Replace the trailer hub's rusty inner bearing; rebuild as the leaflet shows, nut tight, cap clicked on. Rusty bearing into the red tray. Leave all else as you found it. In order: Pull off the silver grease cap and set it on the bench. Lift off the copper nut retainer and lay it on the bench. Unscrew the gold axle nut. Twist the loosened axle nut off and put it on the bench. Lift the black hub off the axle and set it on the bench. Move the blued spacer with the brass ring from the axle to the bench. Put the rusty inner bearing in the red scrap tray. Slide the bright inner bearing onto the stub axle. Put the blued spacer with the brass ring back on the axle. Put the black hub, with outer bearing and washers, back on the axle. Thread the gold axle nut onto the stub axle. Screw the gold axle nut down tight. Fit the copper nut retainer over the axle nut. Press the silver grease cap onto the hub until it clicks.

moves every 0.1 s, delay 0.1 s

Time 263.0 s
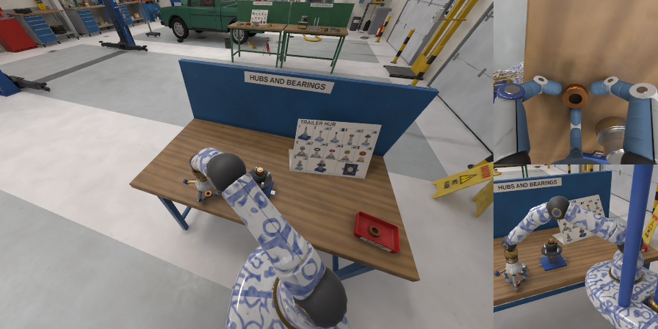C548 R449689367500600500549500587047t500469632i527516633m472516633e487578314

Rt500504500i496497500m504498500
Ri496497500
Rt500507500i495497500m505497500
Ri495498500m505497500
Rt500501500i499500500m501499500
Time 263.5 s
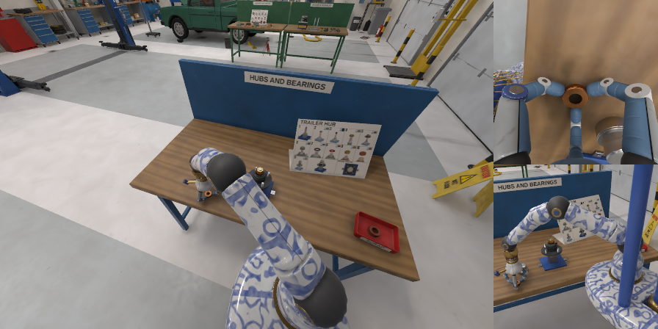C548 R449690367500600500549500587038t500473632i523513633m476514633e487578314

Rt500509495i487493491m513492491
Rt500518488i476486480m524486480
Rt500523484i471483472m530483472
Ri472484475m528484475
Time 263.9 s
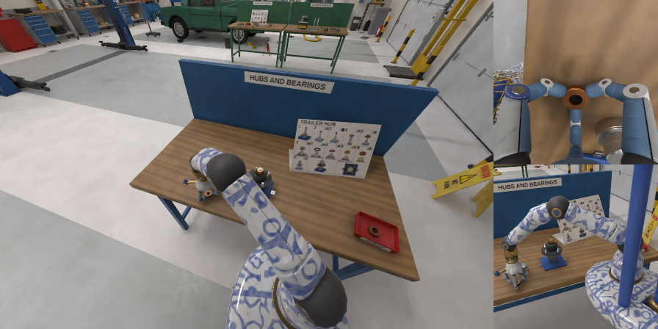C548 R449690367500600500549500587032t500477632i521512631m479512631e487578314

R500497500t500521486i473484477m527485477
R500490500t500519487i474485479m526485479
R501480500t500518488i475486481m524486481
R503468500t500516490i477487483m523487483
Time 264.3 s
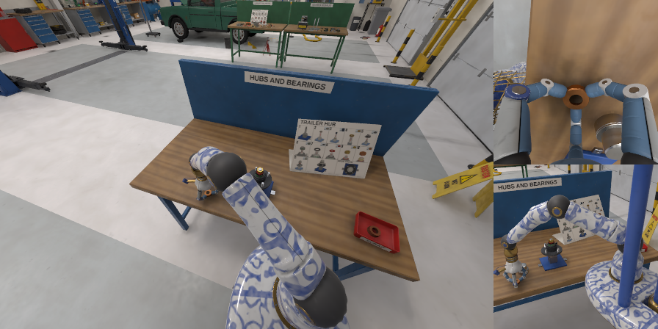C548 R449687367500600500549500587032t500477632i521512631m479512631e488577314

R506457500t500515490i478488484m521488484
R511451501t500514491i480488485m520488485
R518451503500500499500t500513492i480489487m519489487
R525453504i481489487
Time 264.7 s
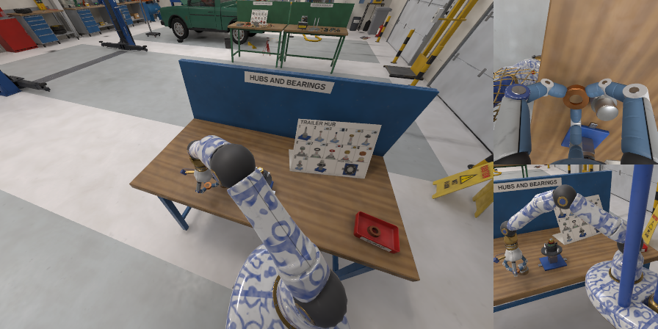C548 R453668368499600500549500587032t500477632i521512631m479512631e492567310

R532457504
R538463505
R543468506t500512492m518490488
R547474506
